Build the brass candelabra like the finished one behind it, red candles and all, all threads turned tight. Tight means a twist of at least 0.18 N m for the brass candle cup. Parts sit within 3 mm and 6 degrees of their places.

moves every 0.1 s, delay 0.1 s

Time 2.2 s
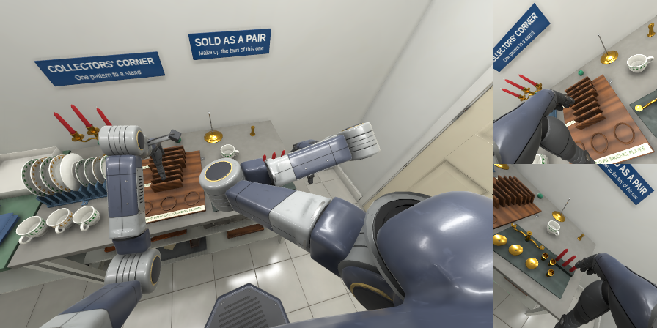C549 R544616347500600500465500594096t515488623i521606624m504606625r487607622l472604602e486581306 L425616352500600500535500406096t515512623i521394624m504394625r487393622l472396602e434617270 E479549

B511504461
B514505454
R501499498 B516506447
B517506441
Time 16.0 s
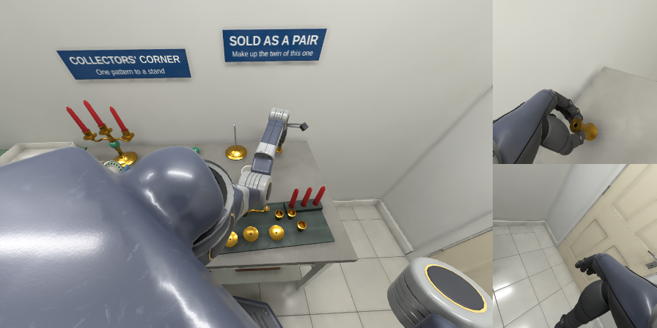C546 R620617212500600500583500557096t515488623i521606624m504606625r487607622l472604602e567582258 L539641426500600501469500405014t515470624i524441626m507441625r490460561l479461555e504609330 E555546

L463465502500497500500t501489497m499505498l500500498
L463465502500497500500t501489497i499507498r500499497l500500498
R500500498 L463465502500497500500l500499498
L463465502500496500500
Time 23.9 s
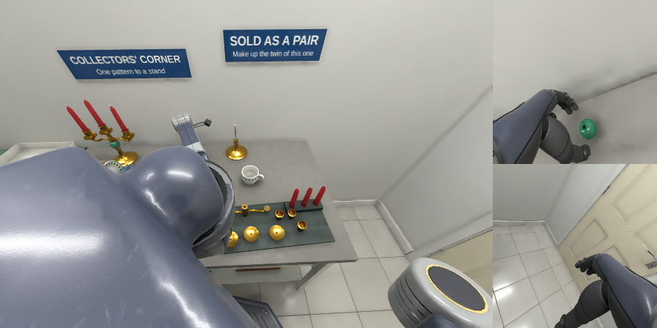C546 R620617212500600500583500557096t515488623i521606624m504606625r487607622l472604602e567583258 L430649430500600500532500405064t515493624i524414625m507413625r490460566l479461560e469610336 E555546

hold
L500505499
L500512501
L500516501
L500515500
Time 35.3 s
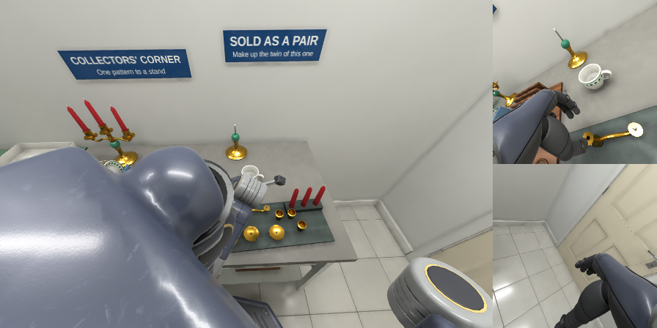C546 R620617212500600500583500557096t515488623i521606624m504606625r487607622l472604602e567583259 L495640341501600501532501405043t515482624i524424625m506424625r490460566l478461560e462631263 E555546

L500501496499500501500
hold
hold
hold
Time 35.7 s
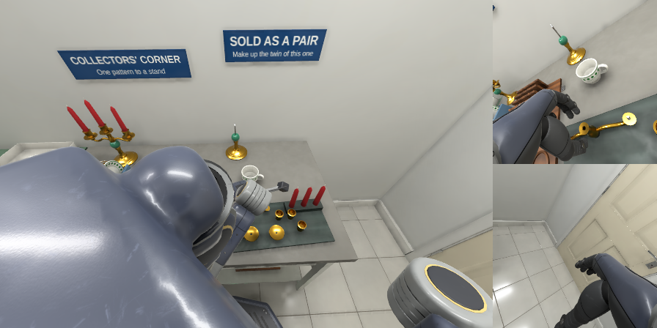C546 R620617212500600500582500557096t515488623i521606624m504606625r487607622l472604602e567583259 L496641338500600500532500405043t515482624i524424625m506424625r490460566l479461560e460631262 E555546

hold
L499500500
L499501501
hold
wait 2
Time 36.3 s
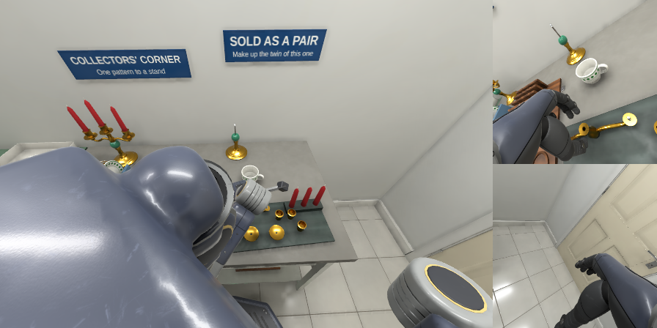C546 R620617212500600500583500556096t515488623i521606624m504606625r487607622l472604602e567583259 L496642339500600500532500405043t515482624i524424625m506424625r490460566l479461560e460631262 E555546

L499508498
L499517498
L499520499
L499517499
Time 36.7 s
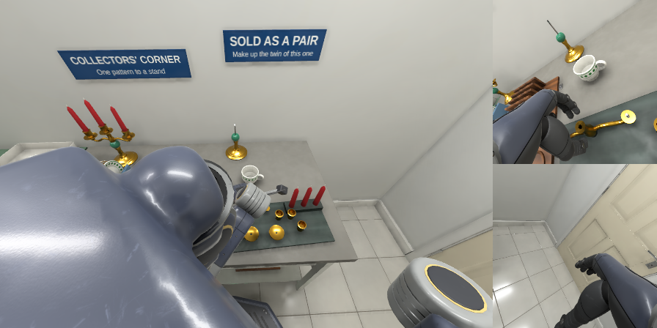C546 R620617212500600500583500557096t515488623i521606624m504606625r487607622l472604602e567583259 L496647338499600500532500405043t515482624i524424625m506424625r490460566l479461560e458629260 E555546

L499509499
L499503499
hold
hold
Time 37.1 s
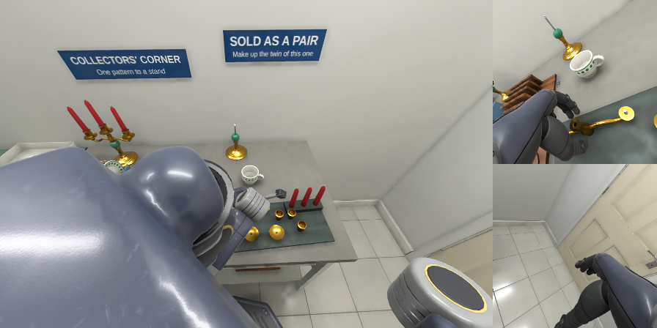C546 R620617212500600500583500556096t515488623i521606624m504606625r487607622l472604602e567583259 L496650338500600500532500405043t515482624i524424625m506424625r490460566l478461560e456628258 E555546

Lt500496500i500504500m500504500
Lt500495500i500505500
Lm500505500
Lt500496500i500504500m500505500
Li500504500
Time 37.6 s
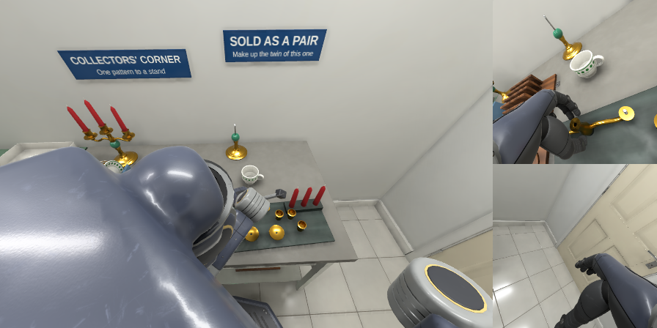C546 R620617212500600500583500557096t515488623i521606624m504606625r487607622l472604602e567583259 L496650338500600500532500405035t515478624i524428625m506428625r490460566l478461560e456628258 E555546

Lt500497500i500504500m500505500
Lt500497500i500504500m500505500
Lt500497500i500504500
Lt500497500i500504500m500505500
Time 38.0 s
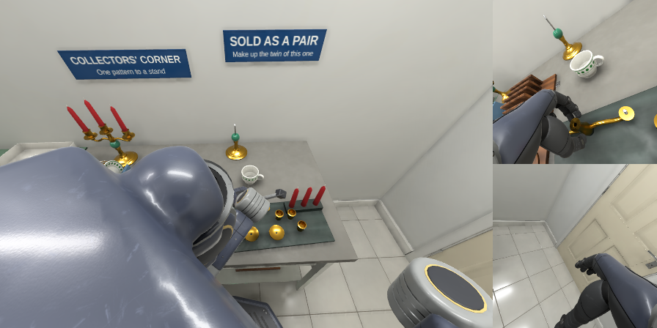C546 R620617212500600500583500557096t515488623i521606624m504606625r487607622l472604602e567583259 L496650338500600500532500405027t515475624i524433625m506433625r490460566l479461560e456628258 E555546

Lt500496500i500505500m500505500
Li500505500
Lt500496500i500505500m500505500
Lt500496500i500505500m500505500
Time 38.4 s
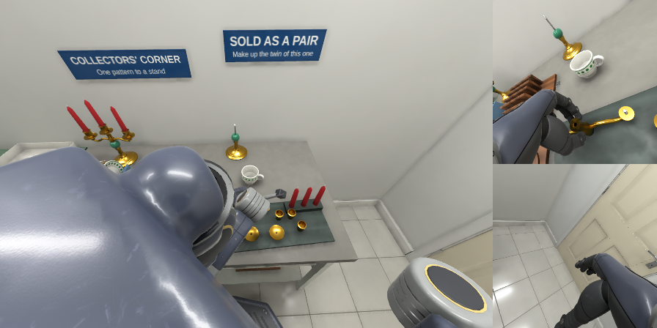C546 R620617212500600500583500557096t515488623i521606624m504606625r487607622l472604602e567583259 L496650338500600500532500405017t515471624i524438625m506439625r490460566l478461560e456628258 E555546

Li500505500m500505500
Lt499499500i499500500m500501500
Lt500497499i499502499m500501499r500500499l500500499
Lt500492498i499504498m500503498r500500497l500500497
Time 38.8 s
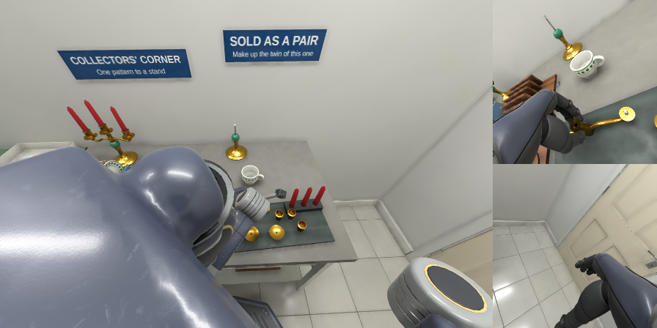C546 R620617212500600500583500557096t515488623i521606624m504606625r487607622l472604602e567583259 L496650338500600500532500405013t515469624i524441626m506443626r490460566l478461560e456628258 E555546

Lt501490497i499506498m500504498l501500497
L499498500t501493498i499504498r500500497
L499489500i499505499r500500497l501499497
L499480501
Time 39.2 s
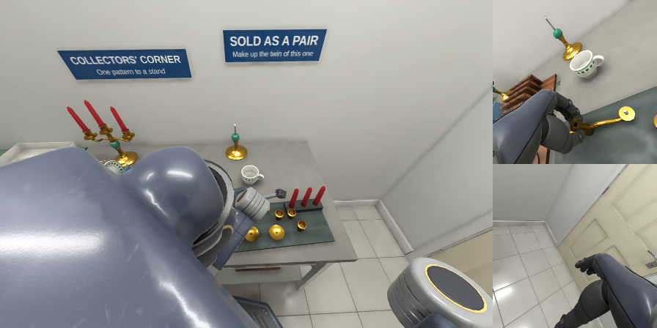C546 R620617212500600500583500557096t515488623i521606624m504606625r487607622l472604602e567583259 L496650338499600500532500405011t515468624i524441625m507443625r490460563l479461557e456628258 E555546

L498475509t501492498r500500497
L497472518t501490498i499506498m499504499r500500497l500500498
L495472531t501489497i499507497m499504498l500500498
L493473540r500499497l500500498
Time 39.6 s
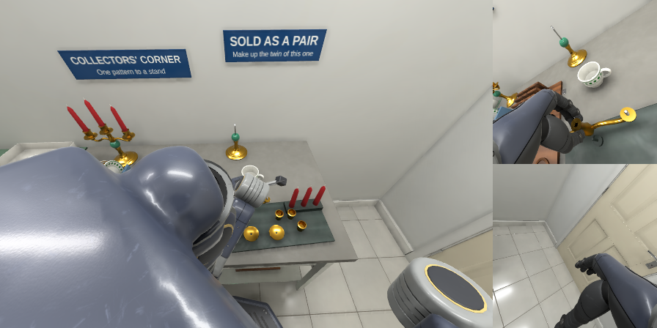C546 R620617212500600500583500556096t515488623i521606624m504606625r487607622l472604602e567583259 L495639344500600500532500405010t515468624i524441626m506444625r490460559l479460554e464632265 E555546

L492473544t501489497i498508498m500504499l500499498
L492473544i498508498
L492473544501501500500
L492474545i498509497r499499499l500499499
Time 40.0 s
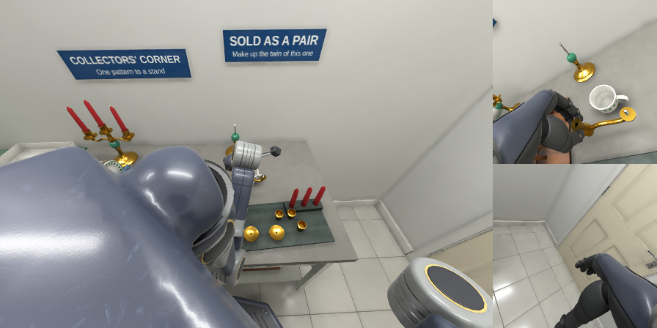C546 R620617212500600500582500557096t515488623i521606624m504606625r487607622l472604602e567582258 L492628363500600499532499405009t515467624i524441626m506445625r490459557l478459552e483634286 E555546

L493475546
L493476546
L492477546
L492478546
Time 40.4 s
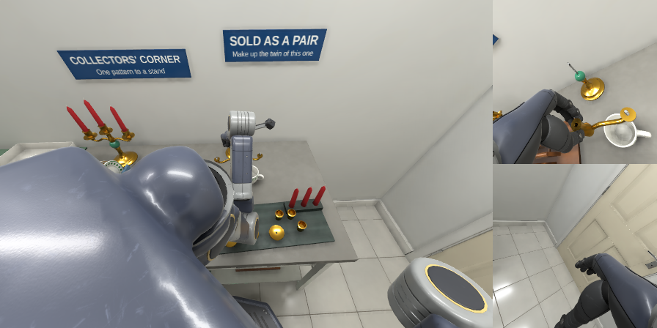C546 R620617212500600500583500557096t515488623i521606624m504606625r487607622l472604602e567582258 L489618384500600499531499405009t515467624i524441626m506445625r490458556l478458551e494627308 E555546

L493479546
L493480547501500500500
L494481548
L495483548
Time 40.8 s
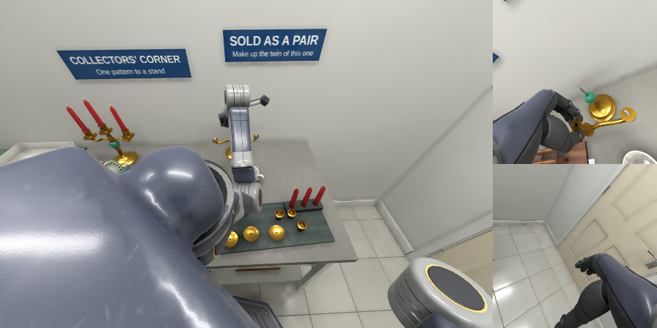C546 R620617212500600500583500557096t515488623i521606624m504606625r487607622l472604602e567582258 L486610405500600499531499405009t515467624i524441626m506445625r490458556l478458551e497616326 E555546

L496485547501501500500
L497487545
L499491536
L501494525502500500500
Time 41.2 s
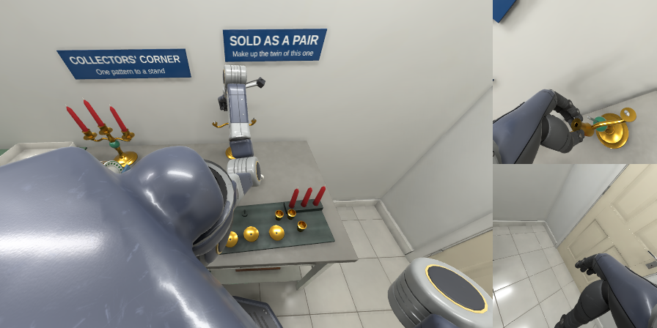C546 R620617212500600500583500557096t515488623i521606624m504606625r487607622l472604602e567582258 L484604426500600498530499405009t515467624i524441626m506445625r490458556l478458551e496602339 E555546

L501497512
hold
hold
hold
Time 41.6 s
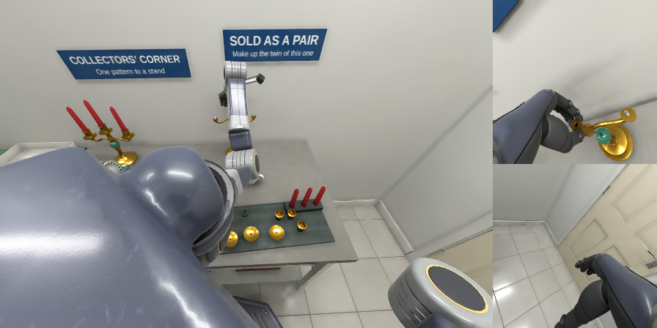C546 R620617212500600500582500557096t515488623i521606624m504606625r487607622l472604602e567582258 L484604431499600500530500404009t515467624i524441626m506445625r490458556l478458551e495597343 E555546

L501498498
hold
hold
L501497497
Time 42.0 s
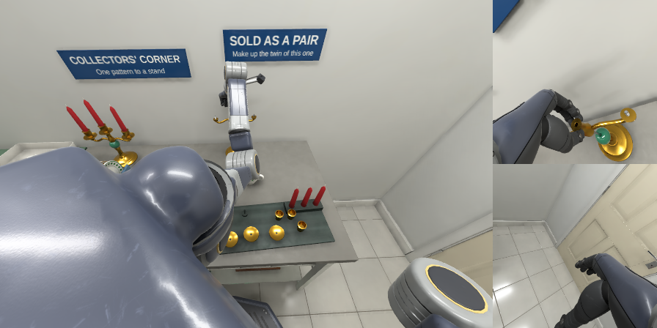C546 R620617212500600500583500556096t515488623i521606624m504606625r487607622l472604602e567583258 L484604431500600500530500404009t515467624i524441626m506445625r490458556l478458551e495597342 E555546

hold
hold
hold
L498501498503499502500
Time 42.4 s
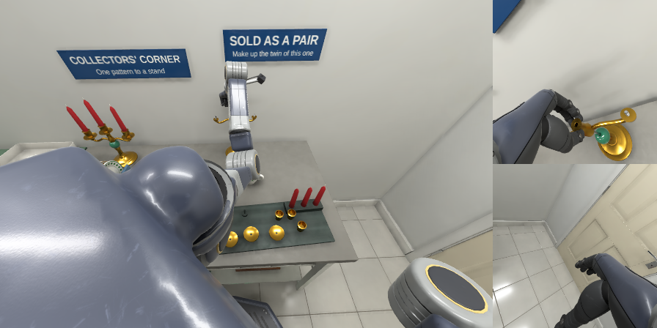C546 R620617212500600500583500557096t515488623i521606624m504606625r487607622l472604602e567583258 L485604431500600500530500405009t515467624i524441626m506445625r490458556l478458551e495597342 E555546

L498503497506499503500
L499505497505499502500
L500506498
L500507499
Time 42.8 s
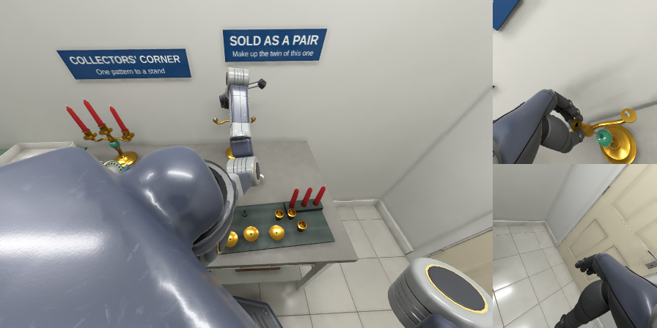C546 R620617212500600500583500557096t515488623i521606624m504606625r487607622l472604602e567583258 L484606431497600506531507405009t515467624i524441626m506445625r490458556l478458551e495602340 E555546

L499507498
L499503498
hold
hold
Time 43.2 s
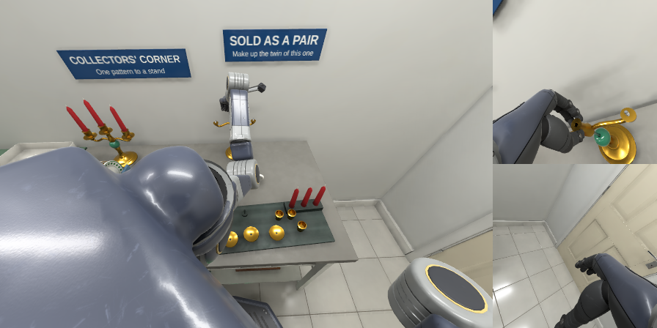C546 R620617212500600500583500557096t515488623i521606624m504606625r487607622l472604602e567583258 L484609431497600506531507405009t515467624i524441626m506445625r490458556l478458551e495603338 E555546

hold
hold
hold
L499497498
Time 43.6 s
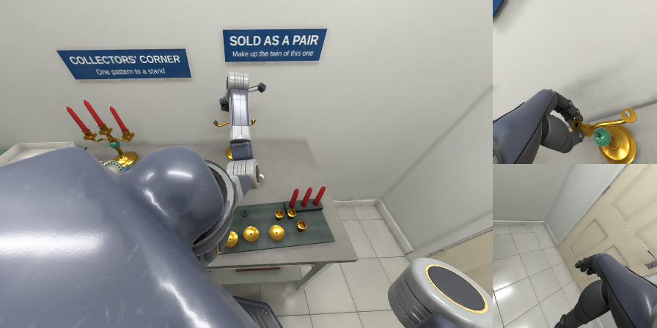C546 R620617212500600500583500557096t515488623i521606624m504606625r487607622l472604602e567583258 L484609431497600506531507405009t515467624i524441626m506445625r490458556l478458551e495603338 E555546

hold
Lt503489497i498510496m500502499r500499499
hold
hold
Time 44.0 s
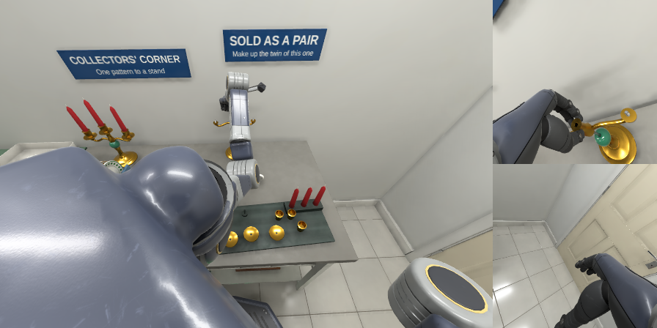C546 R620617212500600500583500557096t515488623i521606624m504606625r487607622l472604602e567583258 L484609431497600506531507405009t515467624i524442626m506445625r490458556l478458551e495603338 E555546

L499507498
L499516498
L500522498
L500522499
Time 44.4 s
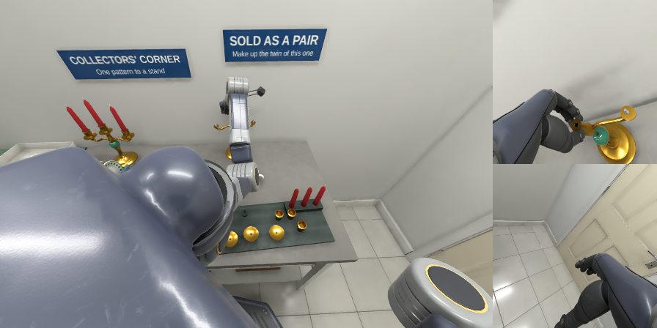C546 R620617212500600500583500557096t515488623i521606624m504606625r487607622l472604602e567583258 L484614431497600506531507405009t516467624i524441626m506446625r490457556l478458551e495605337 E555546

L500518498
L500511498
L500504498
L499500498
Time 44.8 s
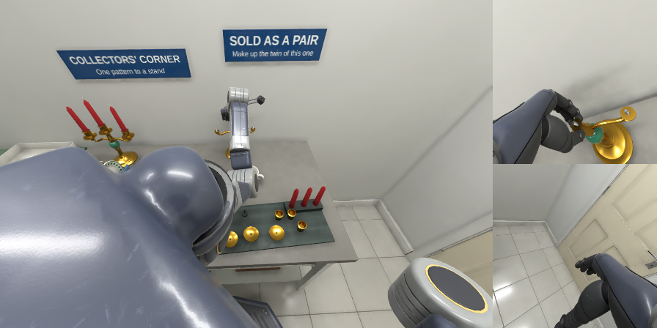C546 R620617212500600500583500557096t515488623i521606624m504606625r487607622l472604602e567582258 L484621431497600506531507405009t516467624i524441626m506446625r490457556l478458551e494609334 E555546

hold
hold
L499498498t500494499i499505499m500501500
Lt499500500i500501500m500500501
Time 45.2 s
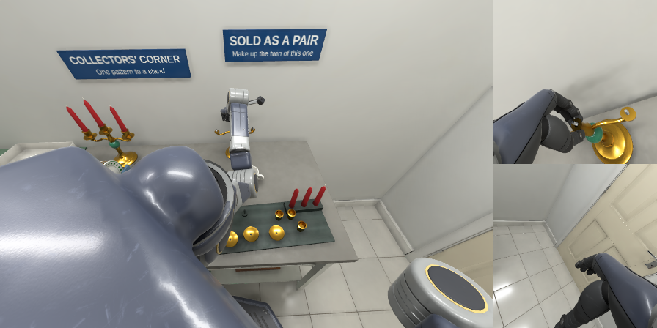C546 R620617212500600500583500557096t515488623i521606624m504606625r487607622l472604602e567583258 L484622431497600506531507405009t516467624i524441626m506446625r490457556l478458551e494609334 E555546

Lt500502500i500499500m500498500
L500498498t500503499i500497499m500497499
Lt500504499i500496499m500496499
Lt500507500i500492499m500489500r500501502l500501501
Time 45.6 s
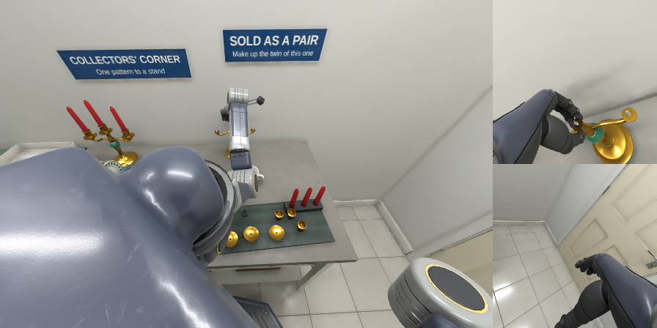C546 R620617212500600500583500556096t515488623i521606624m504606625r487607622l472604602e567583258 L484621431497600506531507405014t516470624i524439626m506443625r490457556l478458551e494609334 E555546

Lt500509501i500489500m500486501r500502506l501503503
Lt500506500i500492500m500488500r500501504l500501504
Lm500493500r500501503l500501503
Lr500501505l500499504
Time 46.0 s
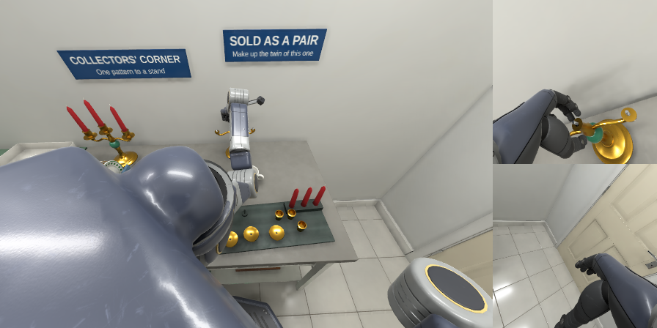C546 R620617212500600500583500557096t515488623i521606624m504606625r487607622l472604602e567583258 L484621431497600506531507405034t515478624i524428625m506430625r490459560l478460554e494609334 E555546

Lr500501505l501501505
Ll501501504
Lr500500502
hold
hold
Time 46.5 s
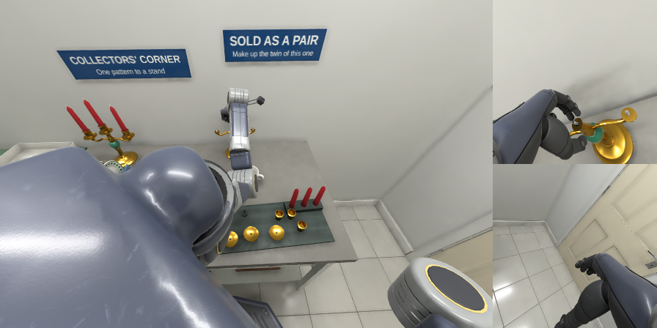C546 R620617212500600500583500557096t515488623i521606624m504606625r487607622l472604602e567583258 L484621431497600506531507405035t515478624i524428625m506428625r490460565l479461559e494609334 E555546

L500488498
L500477497
L501474497
L501477497
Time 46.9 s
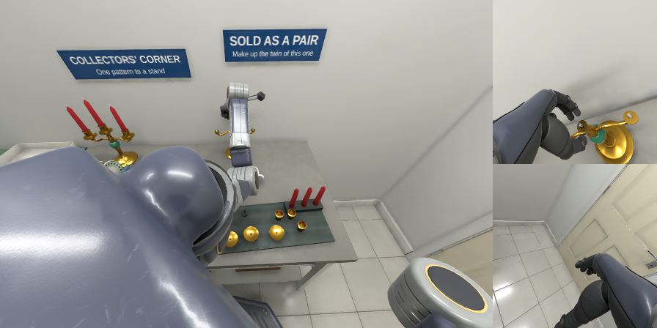C546 R620617212500600500583500557096t515488623i521606624m504606625r487607622l472604602e567583258 L484616430497600506531507405035t515478624i524428625m506428625r490460566l479461559e495607335 E555546

L500486498
hold
L499499499
hold
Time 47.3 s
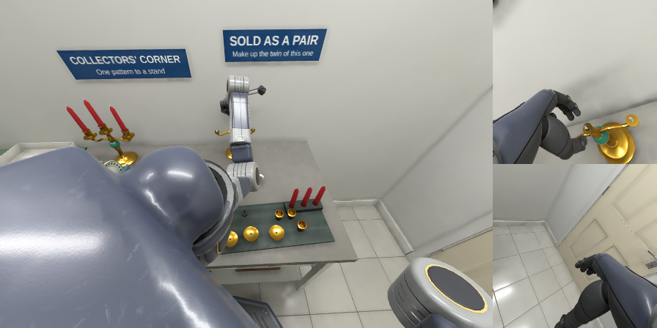C546 R620617212500600500583500556096t515488623i521606624m504606625r487607622l472604602e567583258 L484611430497600506531507405035t515478624i524428625m506428625r490460566l479461559e495605337 E555546

L501498497t500497500i500504500m500504500
L506496488i500505500m500505500
L513493478500501500500t500496500
L520491466499502500500i500505500m500505500
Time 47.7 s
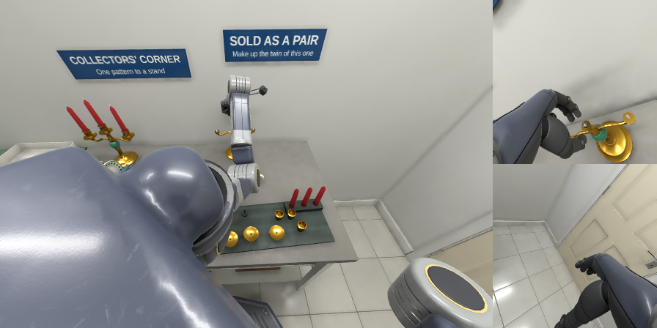C546 R620617212500600500583500557096t515488623i521606624m504606625r487607622l472604602e567583258 L486610427497600506531507405029t516476624i524432625m506432625r490460566l479461559e496606336 E555546

L526489457499503500500t499497500i500504500m500505500
L528490453499505500500
L527492451498506500500t500497500m500502500
L526494450497508499500t500497500
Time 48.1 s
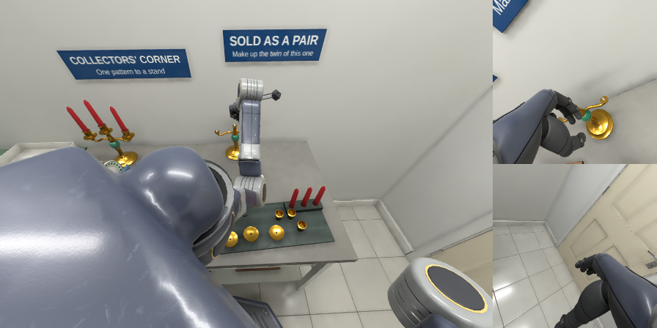C546 R620617212500600500583500557096t515488623i521606624m504606625r487607622l472604602e567583258 L497606409497600505525506403021t515473624i524436625m506437625r490460566l479461559e500612329 E555546

L524496450496510499500t500501500
L523500449495513499500t500497499i499503499m500502499
L521502449495514499500t500498500i500501500m500499500
L518504453495515500500i499501500m500501500
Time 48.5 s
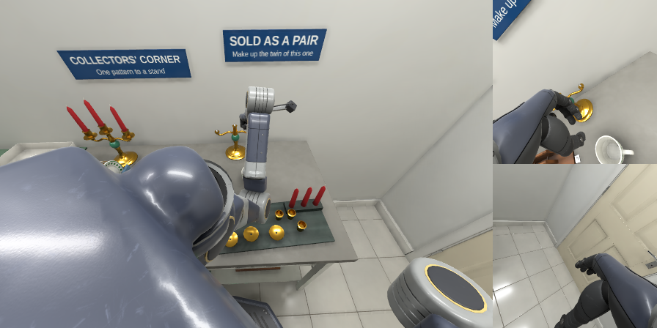C546 R620617212500600500583500556096t515488623i521606624m504606625r487607622l472604602e567583258 L507606387499600501509501400018t515471624i524438625m506438625r490460566l479461559e503618320 E555546

L515506458495516500500t501494499i500502499m500503499r500499498l500500498e504509482
L512509461494517500500t501490497i499505498m500505498r500500497l501500497e522504474
L510511462494517500500t500501501i500499501m500499501r500500501l500500501e537498465
L509512464494518501500i500497501m500497501r500500502e538494463
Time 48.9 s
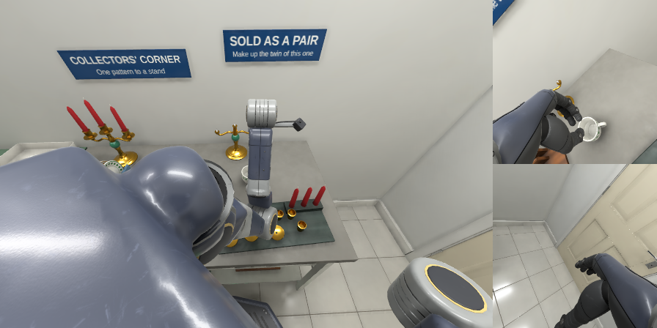C546 R620617212500600500583500556096t515488623i521606624m504606625r487607622l472604602e567583258 L513609369498600494485494401008t516464622i523441624m506441624r490460564l479461557e507622311 E555546

L507512467494518502500r500500502l500500502e533491467
L506512471494518502500m500498500e529490471
L506512474495518502500e525489473
L506512476495518502500e522488475
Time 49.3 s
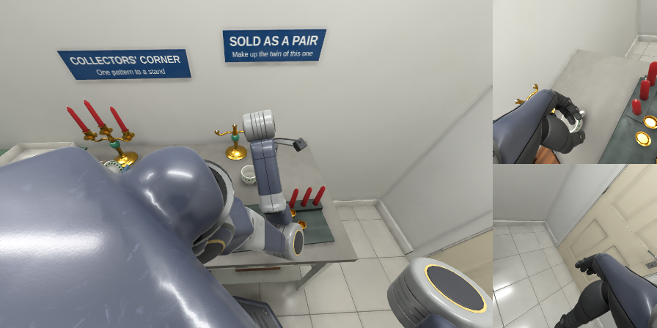C546 R620617212500600500582500557096t515488623i521606624m504606625r487607622l472604602e567583259 L516615355493599487460485410017t515469625i523437625m506437625r490460566l479461559e521619296 E555546

L506512478495518503500e519487478
L506511479495519503500e517488480
L506511480496519503500e514489481
L505511481496518504500e511490482
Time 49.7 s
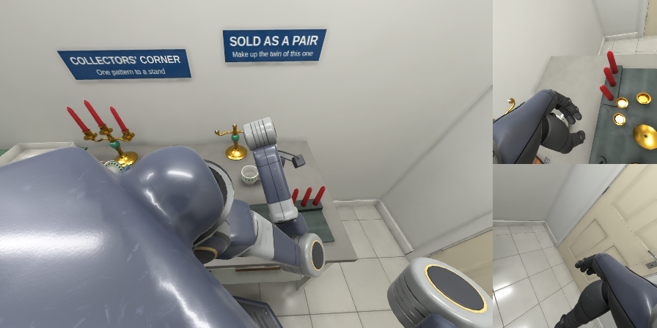C546 R620617212500600500583500556096t515488623i521606624m504606625r487607622l472604602e567583259 L519620346485597483437477426018t515470625i523437625m506437625r490460566l479461559e529613286 E555546

L505511482496518504500e508491483
L506511483497518504500e506493483
L506511483497518504500e504495483
L505511483497518505500e502497484
